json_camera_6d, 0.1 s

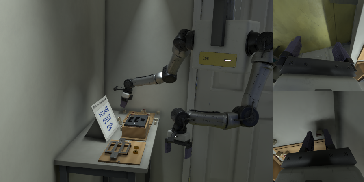R -99 106 2321, -29 93 23, 19 -18 96, 32. L 193 288 1436, -3 98 19, -79 -15 60, 94. Base. Camera 612, 3 -98 -19
{"right": {"position": [-0.099, 0.106, 2.321], "rotation": [-0.939, -0.321, 0.126, 0.192, -0.184, 0.964], "gripper": 0.032}, "left": {"position": [0.193, 0.288, 1.436], "rotation": [-0.617, 0.132, -0.776, -0.786, -0.146, 0.600], "gripper": 0.094}, "base": [0.000, 0.000, 0.000]}

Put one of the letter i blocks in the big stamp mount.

{"right": {"position": [-0.100, 0.108, 2.320], "rotation": [-0.939, -0.320, 0.121, 0.188, -0.185, 0.965], "gripper": 0.032}, "left": {"position": [0.193, 0.288, 1.436], "rotation": [-0.617, 0.132, -0.776, -0.786, -0.146, 0.600], "gripper": 0.094}, "base": [0.000, 0.000, 0.000]}
